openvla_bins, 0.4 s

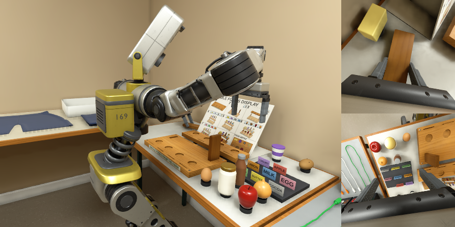R 276 7 761, -3 97 24, -54 -21 81, 110. L 138 77 1519, 38 92 -8, -59 18 -79, 55. Base. Camera 462, 3 -97 -24

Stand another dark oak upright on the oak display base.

128 128 128 128 128 128 255 122 103 111 141 82 139 105 128 128 128
